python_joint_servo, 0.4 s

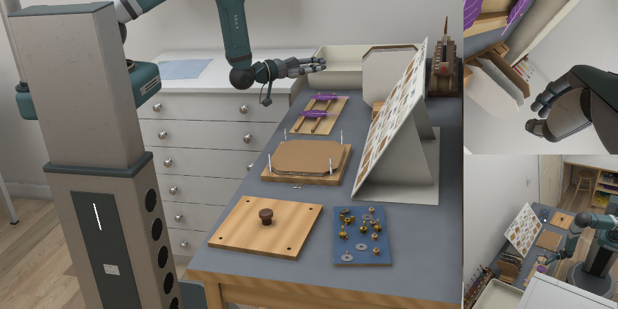R joints 52 58 120 -88 -93, 393 -491 172, 1 -100 4, 100 1 -4, 13, tips 15 33 124, 21 60 125, 4 61 125. Torso joints 723. Base. Camera -1201 -844 711, 83 35 -44, 33 -94 -12
arm.servo_j([0.915, 1.005, 2.095, -1.538, -1.632])
arm.gripper.move(0.013)
arm.move_thumb(0.015, 0.033, 0.124)
arm.move_index(0.021, 0.060, 0.125)
arm.move_middle(0.004, 0.061, 0.125)
torso.move(0.723)
base.move(0.000, 0.000, 0.000)

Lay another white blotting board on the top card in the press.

arm.servo_j([0.896, 1.176, 1.770, -1.420, -1.602])
arm.move_thumb(0.015, 0.033, 0.125)
arm.move_index(0.021, 0.061, 0.125)
